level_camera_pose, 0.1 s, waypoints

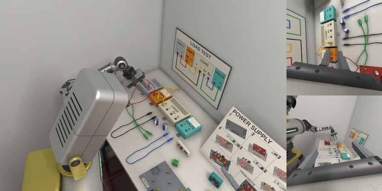R 193 691 306, -36 7 93, 84 -40 36, 110. L 10 925 937, 59 80 -10, -80 57 -20, 24. Base. Camera 1961, 0 72 69, 100 0 0
R548673327464507593584460536110 L502731484559580490420557480024 B500500500

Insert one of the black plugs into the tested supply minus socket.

R548672326 L507741472541591501415538537027
